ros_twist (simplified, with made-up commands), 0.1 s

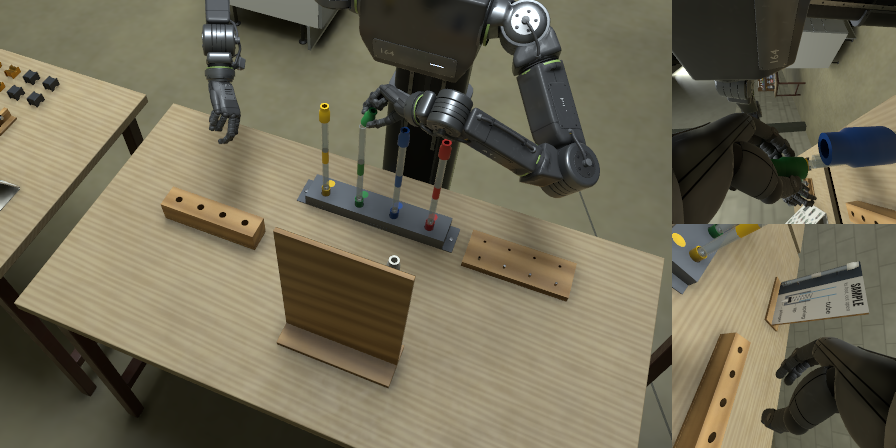R 408 -359 235, 46 -28 -84, 50 86 -1, 35, tips 12 15 105, 19 63 105, 5 63 105, -9 34 55, -18 33 50. L 336 -26 347, 29 -69 -67, 84 52 -17, 17, tips 12 -25 104, 20 -56 106, 5 -54 105, -9 -35 47, -19 -35 43. Base. Camera 1218 268 1287, -53 -22 -82, -39 92 0

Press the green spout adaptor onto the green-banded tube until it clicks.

right_twist: {linear: {x: 0.000, y: 0.000, z: 0.000}, angular: {x: 0.00, y: 0.00, z: 0.00}}
right_gripper: {position: 0.035}
right_thumb: {thumb_x: 0.000, thumb_y: 0.000, thumb_z: 0.000}
right_index: {index_x: 0.000, index_y: 0.000, index_z: 0.000}
right_middle: {middle_x: 0.000, middle_y: 0.000, middle_z: 0.000}
right_ring: {ring_x: 0.000, ring_y: 0.000, ring_z: 0.000}
right_little: {little_x: 0.000, little_y: 0.000, little_z: 0.000}
left_twist: {linear: {x: 0.001, y: 0.001, z: -0.007}, angular: {x: 0.00, y: 0.00, z: 0.00}}
left_gripper: {position: 0.003}
left_thumb: {thumb_x: 0.000, thumb_y: 0.000, thumb_z: 0.000}
left_index: {index_x: 0.000, index_y: 0.000, index_z: 0.000}
left_middle: {middle_x: 0.000, middle_y: 0.000, middle_z: 0.000}
left_ring: {ring_x: 0.000, ring_y: 0.000, ring_z: 0.000}
left_little: {little_x: 0.000, little_y: 0.000, little_z: 0.000}
cmd_vel: {linear: {x: 0.000, y: 0.000}, angular: {z: 0.00}}
